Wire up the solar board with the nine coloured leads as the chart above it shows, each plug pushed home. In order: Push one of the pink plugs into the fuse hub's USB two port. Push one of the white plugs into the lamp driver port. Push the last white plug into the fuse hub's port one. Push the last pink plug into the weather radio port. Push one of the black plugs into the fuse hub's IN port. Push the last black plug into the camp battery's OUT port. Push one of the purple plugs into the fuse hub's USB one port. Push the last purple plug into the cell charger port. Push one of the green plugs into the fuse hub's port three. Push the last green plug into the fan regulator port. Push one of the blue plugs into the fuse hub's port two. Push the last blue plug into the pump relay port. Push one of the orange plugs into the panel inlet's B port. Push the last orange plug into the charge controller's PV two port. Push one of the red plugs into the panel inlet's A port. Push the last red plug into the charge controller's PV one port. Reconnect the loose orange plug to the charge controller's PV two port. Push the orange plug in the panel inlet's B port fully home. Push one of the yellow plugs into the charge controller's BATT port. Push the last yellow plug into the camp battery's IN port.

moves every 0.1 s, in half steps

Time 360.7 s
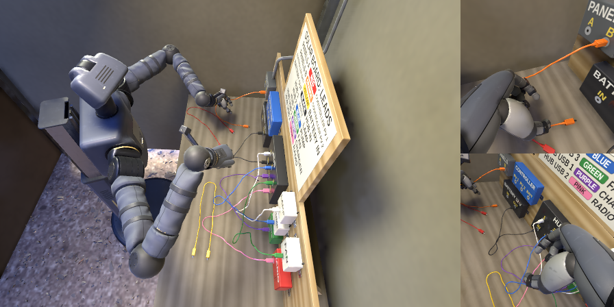C555 R498686373486597522583500556024t515520625i515574625m507543574r490540566l479539560e453682288 L512744492561579493490499400024t515480625i515426625m507456574r490460566l479461559e434691532

R502500499 L517588482499512496500
L543578493499506496500
L555566500499502496500
L550550503499500496500
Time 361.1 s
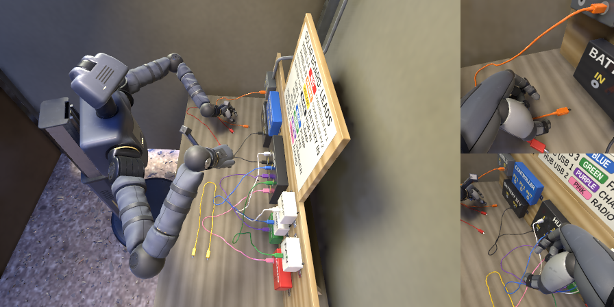C555 R498686372486597522583500556024t515520625i515574625m507543574r490540566l479539560e453682288 L522760491564577490486499401024t515480625i515426625m507456574r490460566l479461559e438700529

L540538503499500496500
L524522504
hold
hold
L500498500
